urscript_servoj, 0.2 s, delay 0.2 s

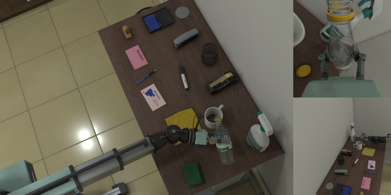R joints -3 80 165 127 -86 -30 -148, 989 -59 118, 88 -45 -18, -9 -52 85, 58. Torso joints 547. Camera 695 -392 1668, 4 39 -92, 91 -39 -13
servoj([-0.0580, 1.4006, 0.165, 0.127, -1.5020, -0.5217, -2.5900])
rq_move(102)
set_torso([0.547])

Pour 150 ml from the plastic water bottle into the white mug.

servoj([-0.0723, 1.3699, 0.169, 0.131, -1.6866, -0.5769, -2.6283])
rq_move(128)
